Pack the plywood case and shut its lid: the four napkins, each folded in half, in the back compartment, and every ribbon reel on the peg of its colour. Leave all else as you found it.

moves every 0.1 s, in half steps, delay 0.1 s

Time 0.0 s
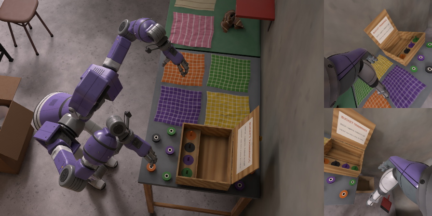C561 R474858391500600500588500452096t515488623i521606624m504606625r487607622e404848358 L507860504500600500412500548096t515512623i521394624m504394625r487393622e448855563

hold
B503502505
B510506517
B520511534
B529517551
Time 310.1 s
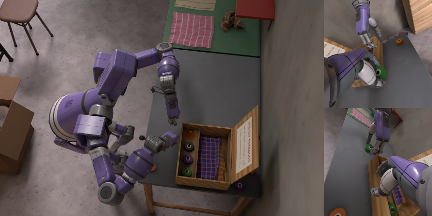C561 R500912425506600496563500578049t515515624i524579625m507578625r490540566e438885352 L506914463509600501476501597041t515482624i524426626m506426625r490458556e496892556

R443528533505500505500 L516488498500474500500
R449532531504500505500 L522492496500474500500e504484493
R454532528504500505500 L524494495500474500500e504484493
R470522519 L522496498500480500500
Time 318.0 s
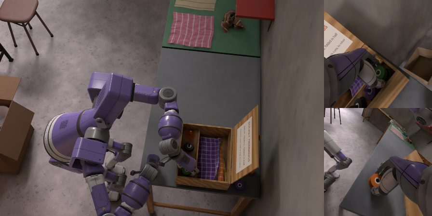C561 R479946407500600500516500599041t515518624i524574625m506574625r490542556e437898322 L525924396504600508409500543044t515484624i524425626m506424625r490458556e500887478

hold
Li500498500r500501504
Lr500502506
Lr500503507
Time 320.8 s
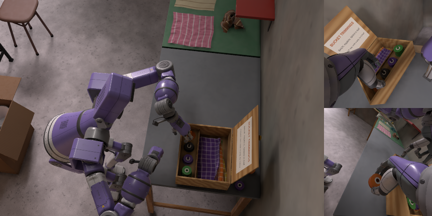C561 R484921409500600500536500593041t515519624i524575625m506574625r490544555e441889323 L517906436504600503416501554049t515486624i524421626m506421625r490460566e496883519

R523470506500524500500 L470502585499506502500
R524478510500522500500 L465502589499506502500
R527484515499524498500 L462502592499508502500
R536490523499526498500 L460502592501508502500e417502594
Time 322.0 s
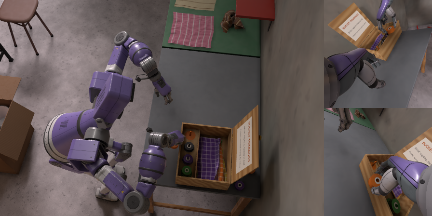C561 R510911428499600500584501555041t515519624i524575625m506574625r490544555e470879344 L492908493501600500425501567049t515486624i524421626m506421625r490460566e435884568

R554496551501528498500 L467504566499504502500e398492498
R549498547499526498500 L473502558498504501500
R541498542499522498500 L476502548500504500500
R533500536500520500500e522484548 L481502535
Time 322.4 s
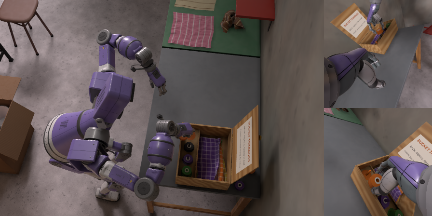C561 R521910439500600500593500537041t515519624i524575625m506574625r490544555e479876358 L485908506501600499428501569049t515486624i524421626m506421625r490460566e413881568

R527502530500516500500 L487502520501502502500
R526504526499514498500 L495500512
R524510525499514498500 L498500507
R519510522502512499500 L501500502
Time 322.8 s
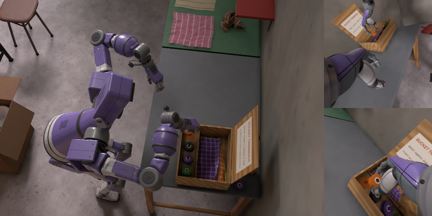C561 R528910445500600499597500525041t515519624i524575625m506574625r490544555e483874367 L482909511500600499429501570049t515486624i524421626m506421625r490460566e405881567

R513510515502508499500
R507514509500504500500
R501518504
R501520502
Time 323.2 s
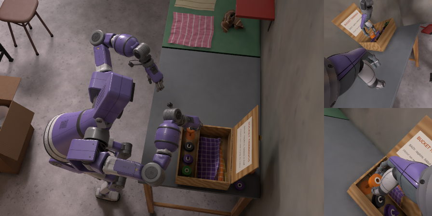C561 R531913449500600500598500518041t515519624i524575625m506574625r490544555e485875372 L482909512500600500429501570049t515486624i524421626m506421625r490460566e405881567

R500518500
R500512500
hold
hold
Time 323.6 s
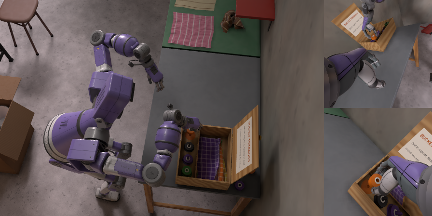C561 R531916449500600500598500518041t515519624i524575625m506574625r490544555e486877372 L482909512500600500429500570049t515486624i524421626m506421625r490460566e405881567

hold
R500502500
R502508499500502500500
R501512498
R502512499
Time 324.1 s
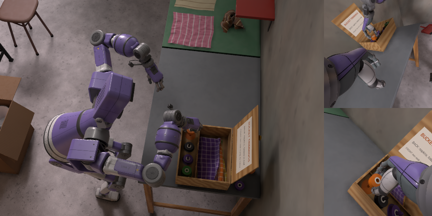C561 R531917449500600500598500517041t515519624i524575625m506574625r490544555e486877372 L482909512500600500429500570049t515486624i524421626m506421625r490460566e405881567

R500510500
R500510500
R500512500
R500512500
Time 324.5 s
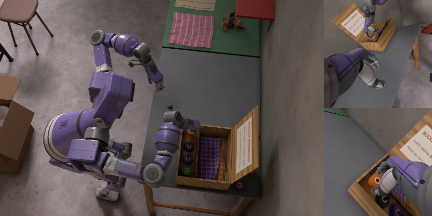C561 R531920449500600500598500517041t515519624i524575625m506574625r490544555e486879372 L482909512500600500429500570049t515486624i524421626m506421625r490460566e405881567

R500512500
R500512500
R500512500
R500510500
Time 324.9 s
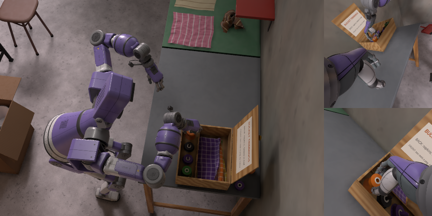C561 R531922449500600500599500517041t515519624i524575625m506574625r490544555e486880372 L482909512500600500429500570049t515486624i524421626m506421625r490460566e405881567

R500508500
hold
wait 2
Rt501507499i499496499m500497499
Rt500501500i500499500m500499500
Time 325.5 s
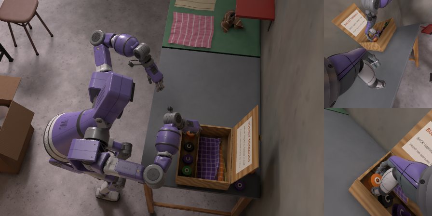C561 R531924449500600500599500517041t515519624i524575625m506574625r490544555e486881372 L482909512500600500429500570049t515486624i524421626m506421625r490460566e405881567

Rt500499500i500501500m500501500
Rt500499500i500502500m500502500
Rt500498500i500503500m500503500
Rt500498500i500503500m500503500
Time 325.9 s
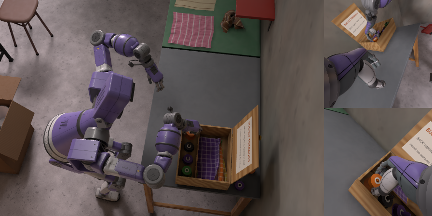C561 R531924449500600500599500517044t515517624i524576625m506576625r490544555e486881372 L482909512500600500429500570049t515486624i524421626m506421625r490460566e405881567

Rt500498500
Ri500501500r500498504
Rr500497506
Rr500498507
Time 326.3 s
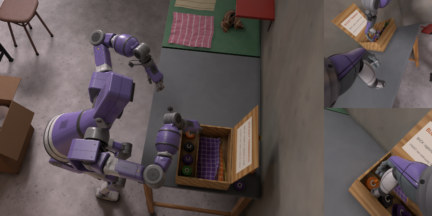C561 R531923449500600500599500517049t515515624i524579625m506579625r490543556e486881372 L482909512500600500429500570049t515486624i524421626m506421625r490460566e405881567

Rr500499506
Rr500499505
hold
Rr500500502
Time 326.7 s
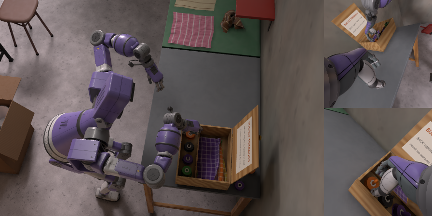C561 R531923449500600500599500517049t515515624i524579625m506579625r490540564e486881372 L482909512500600500429500570049t515486624i524421626m506421625r490460566e405881567

hold
R500496500
R500486500
R500474500e497478497
R499466498
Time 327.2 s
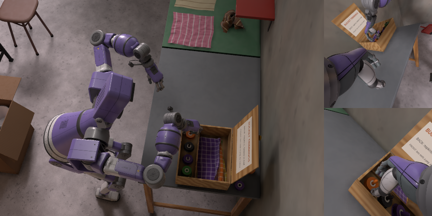C561 R531922449500600500599500517049t515515624i524579625m506579625r490540566e486881372 L482909512500600500429500570049t515486624i524421626m506421625r490460566e405881567

R499464498
R498464499
R497466497
R495466495
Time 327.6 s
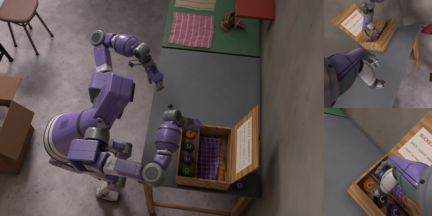C561 R531915449500600500599500517049t515515624i524579625m506579625r490540566e485876372 L482909512500600500429500570049t515486624i524421626m506421625r490460566e405881567

R496470493
R496478495
R498488499
hold
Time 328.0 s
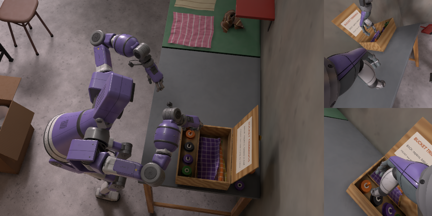C561 R530909448500600500598500517049t515515624i524579625m506579625r490540566e485873371 L482909512500600500429500570049t515486624i524421626m506421625r490460566e405881567

R500498500
hold
hold
B500499501
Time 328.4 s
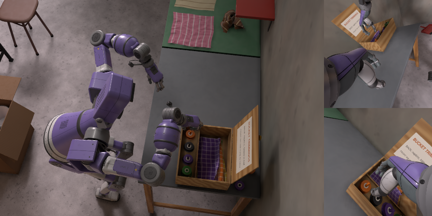C561 R530908448500600500598500517049t515515624i524579625m506579625r490540566e485873371 L482909512500600500429500570049t515486624i524421626m506421625r490460566e406881567

B500497503
B500493507
B499488511
B499484514
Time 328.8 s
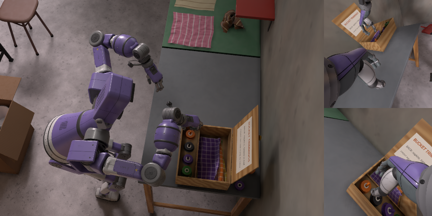C561 R530908448500600500598500519049t515515624i524579625m506579625r490540566e485873371 L481909511500600499428501569049t515486624i524421626m506421625r490460566e404881566

B499480517
B499477521
B499474524
R499500498 B499471527
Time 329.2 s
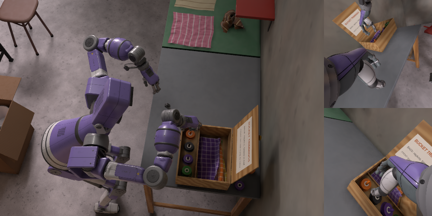C561 R528908447500600500597500524049t515515624i524579625m506579625r490540566e487873368 L476909507500600499424501565049t515486624i524421626m506421625r490460566e397881559

B499469529
B499466531
B499463533
B499462534
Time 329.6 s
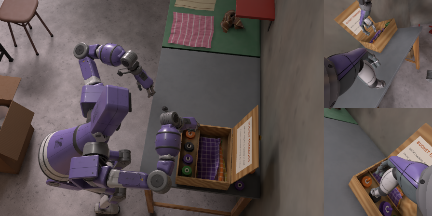C561 R526908444500600500595500532049t515515624i524579625m506579625r490540566e492873363 L468909500500600499419501558049t515486624i524421626m506421625r490460566e386881545

B499461535
B499460536
B499461536
B499461536
